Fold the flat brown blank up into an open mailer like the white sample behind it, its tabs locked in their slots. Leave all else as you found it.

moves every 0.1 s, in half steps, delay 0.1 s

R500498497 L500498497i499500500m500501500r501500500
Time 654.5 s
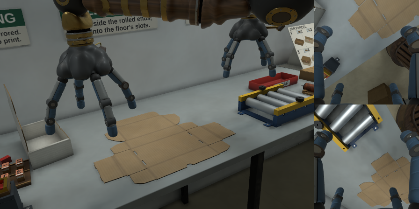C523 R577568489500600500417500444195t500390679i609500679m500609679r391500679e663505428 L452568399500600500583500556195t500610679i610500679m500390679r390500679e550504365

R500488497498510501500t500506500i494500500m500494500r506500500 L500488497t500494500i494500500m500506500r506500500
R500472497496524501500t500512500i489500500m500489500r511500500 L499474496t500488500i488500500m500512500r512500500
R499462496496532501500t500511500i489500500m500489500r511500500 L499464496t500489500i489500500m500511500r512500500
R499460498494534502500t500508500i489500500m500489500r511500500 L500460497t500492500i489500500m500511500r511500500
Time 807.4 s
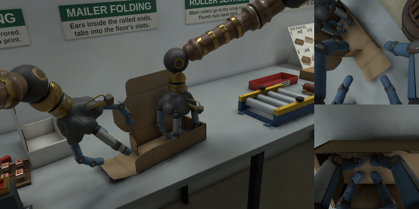C523 R508619457498600504401497514033t500475678i525499678m500527679r474500679e602503459 L459594410548578541561504421113t500567679i566500679m500433679r433500679e418517280

Ri511505505m500499500 L512504506494500509500t500495500i495500500m500505500r505500500
Ri511506505m500499500 L510504507496498508500t500495500i495500500m500505500r505500500
L510504507496500508500t500495500i495500500m500505500r505500500
L512504506496500508500t500495500i495500500m500505500r505500500
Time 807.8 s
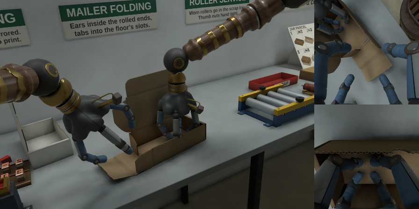C523 R508620457498600504401497514032t500475678i526499678m500527679r474500679e602503459 L461595412543582538561505421101t500560679i560500679m500439679r439500679e417516284

Ri512506505 L512502506496498508500t500495500i495500500m500505500r505500500
Ri512507506 L512502506496500508500t500499500i499500500m500501500r500500501e492494523
L508502504t500495499i493500499m500507499r507500499
L504500502500500503500t500499500i499500500m500502500r502500500
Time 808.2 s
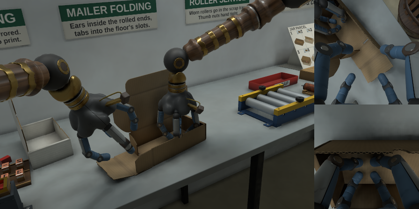C523 R508620457498600503401497514032t500475678i525499678m500526679r474500679e603503459 L463596413538586535561506421092t500556679i556500679m500443679r443500679e415516288

Lt500497499i495500499m500505499r505500499
Ri513508506 Lt500501500i502500500m500499500r499500500
hold
Lm500498501
Rt500487506 L503500500t500501501i501500501
Ri514509506 L504502499
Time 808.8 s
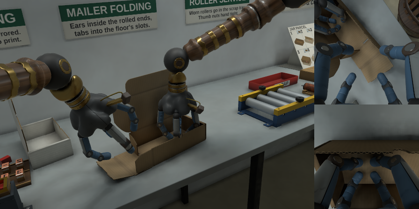C523 R508620456498600503401497514032t500475678i525499678m500526679r474500679e603503459 L463596413537586535561506421088t500554678i554500678m500446679r446500678e415516288

hold
hold
hold
L507500502497500502500t500499500i498500500m500501500
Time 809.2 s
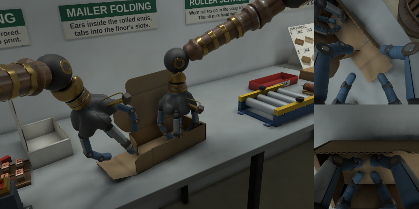C523 R508619456498600503401497514032t500475678i525499678m500526679r474500679e603503459 L463596413537586535561506421090t500555679i555500679m500445679r445500678e415516288

Ri515509506 L512502506495500506500t500494498i492500498m500508498r506500499
L513502508496498508500t500497500i497500500m500503500r501500501
L514504505496498508500t500496500i495500500m500505500r504500500
L514504502496500508500t500497501i497500501m500503501r504500501
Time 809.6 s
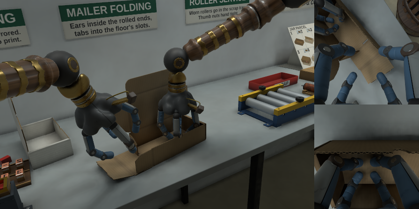C523 R508619456498600503401497514032t500475678i525499678m500526679r474500679e603503459 L465597414534588533561506421082t500551678i550500678m500450678r448500679e415516292

L515504504496500508500t500495500i495500500m500504500
Rt500486505i516510506 L515504504496500508500t500495500i495500500m500505500r505500500
L514504502494500509500t500495500i495500500m500505500r505500500
L514504502494500509500t500495500i495500500m500505500r505500500
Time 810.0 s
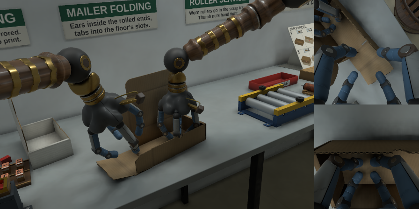C523 R508619456498600503401497514032t500475678i525499678m500526679r474500679e603503459 L468598415527592529561507421069t500544679i544500679m500456679r454500679e415517297

Rt500487505 L515504504496500508500t500495500i495500500m500505500r505500500
Ri517510506 L517504503496498508500t500495500i495500500m500505500r505500500
L516502501496498508500t500495500i495500500m500505500r505500500
L516504501496500508500t500495500i495500500m500505500r505500500
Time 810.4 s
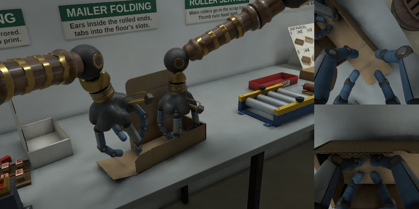C523 R508619456498600503401497514032t500475678i525499678m500526679r474500679e603503459 L470599415522594526561508421058t500538679i539500679m500461679r459500679e415518301

L516504501496500508500t500495500i495500500m500505500r505500500
Ri517511506 L518504501496500508500t500495500i495500500m500505500r505500500
L516504501496500508500t500497500m500504500r505500500
Ri518511507 L510502500t500496498i493500497m500507497r507500497
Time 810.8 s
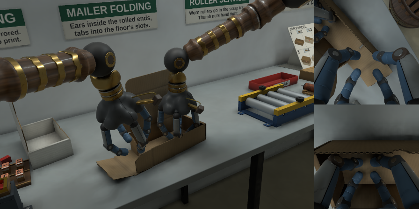C523 R508620456498600503401497514032t500475678i526500678m500526679r474500679e603503459 L474600415516596523561508421045t500532679i532500679m500467679r466500679e416519307

L504500499500500503500t500492497i488500495m500512495r512500495
L502500499t500501501i501500501m500500501r501500501
hold
Lt500504502
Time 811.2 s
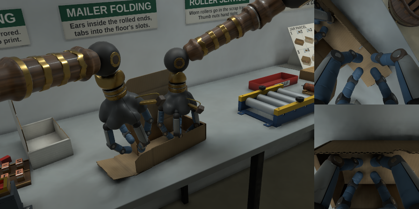C523 R508619457498600503401497514032t500475678i526500678m500526679r474500679e603503459 L474601415515596523561509421037t500529678i527500677m500473677r472500678e417519307

Ri519511507
Rt500488505 L502514499i501500500m500499500r499500500e499500506
L503538498e506508505
L502550499
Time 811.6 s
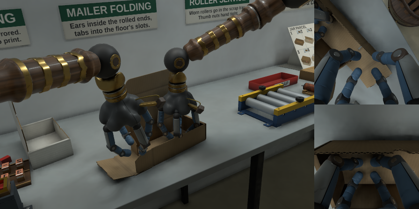C523 R508619457498600503401497514032t500475678i526500678m500526679r474500679e603503459 L474605415515596522561509421042t500531679i531500679m500469679r469500679e417520308

L500548500
L495534511
Ri520511507 L489514525
L483502535
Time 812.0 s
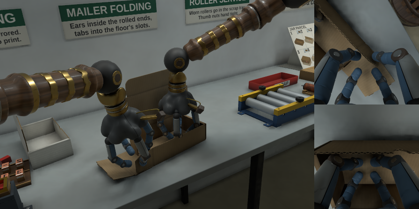C523 R508619457498600503401497514032t500475678i526500678m500526679r474500679e603503459 L473612417515596522560509421043t500531679i531500679m500469679r469500679e419522308

L480500537
L486500542t500499499
L498498548503500498500e505498541
L513498552505500494500
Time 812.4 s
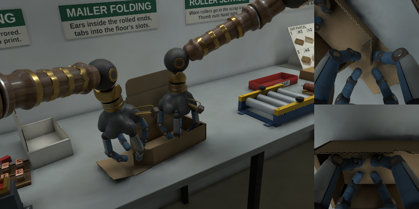C523 R508619457498600503401497514032t500475678i526500678m500526679r474500679e603503459 L469612425516596522560509421044t500533679i531500679m500469679r469500679e420522315

Ri521511507 L524500550507500492500t500498499
L534500540509500491500
L543500528507500490500m502499500
Ri520507507 L548500515507500490500
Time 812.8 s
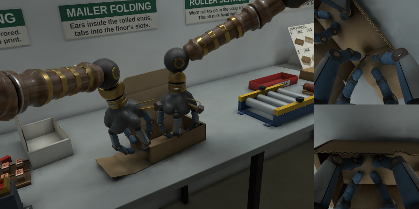C523 R508619457498600503401497514033t500474679i527504679m500526679r474500679e603503459 L474612435522594527561509421041t500530678i531500679m498470679r469500679e422524321

Ri519506507 L551500502507500492500m504498501e515516497
Rt500490504i519505507 L542502494505502494500
Ri518504507 L529502489
Ri518503507 L508502494500500500500t500505502m501498500
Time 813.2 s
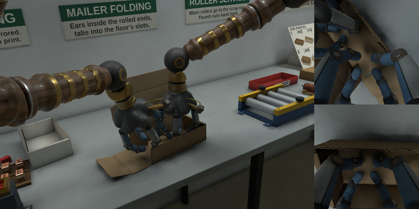C523 R508619457497600503401497514033t500473679i528505679m500526679r474500679e603503459 L483612436527591531561508421037t500526677i531500679m501469679r469500679e425527320

Rt500491504i518502507 L481500504496498505500t500508504
Ri517501507 L458496503494498509500t500508504m500498500
L448492493494500512500t500505502m499498500
Ri517500507 L453482487494500509500
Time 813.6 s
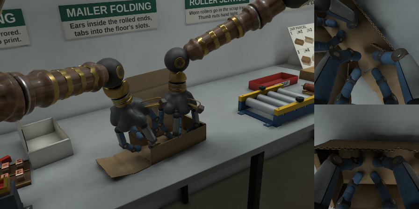C523 R508619457497600503401497514033t500473679i528505679m500526679r474500679e603503459 L476611436522594527561509421044t500533680i531500679m502469678r469500679e423524321

Rt500492504i516499507 L465468483495500506500t500500499m498497501e475472496
Ri516498507 L472462476496508505500t500497499e471466494
Ri516497507 L475468466498522504500t500497499e466462488
Rt500493503i516496507 L475472459498530501500e462458485
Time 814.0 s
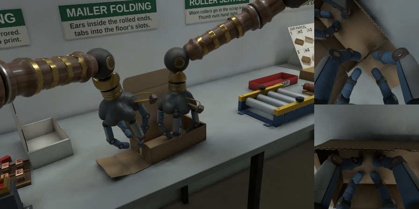C523 R508619457497600503401497514034t500473679i528504680m500526679r474500679e603503459 L470605431520595524557509418045t500532679i531500679m500467679r469500679e419520320

Ri515496507 L474476457497534500500m500501500
Ri515495506 L471482464502534499500
Rt500494502i515494506 L469492471507532500500
Rt500495502 L467500475512530499500m500501500
